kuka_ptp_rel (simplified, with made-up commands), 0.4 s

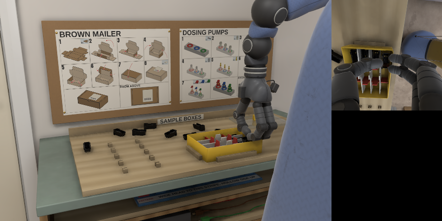R joints 133 37 -120 135 -65 22 8, 537 -155 64, 0 1 -100, -100 6 0, 14, tips 0 -21 159, 15 15 160, -15 15 160. Torso joints 482. Base. Camera -125 426 364, 88 -41 -25, -42 -91 -1

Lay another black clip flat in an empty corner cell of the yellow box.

PTP_REL {A1 0.74, A2 0.06, A3 0.47, A4 -0.76, A5 -0.55, A6 1.35, A7 -0.63}
GRIP(24.8)
SET_thumb({thumb_x 0.0, thumb_y -11.0, thumb_z 2.0})
SET_index({index_x 0.0, index_y 11.4, index_z 1.5})
SET_middle({middle_x 0.0, middle_y 11.4, middle_z 1.9})
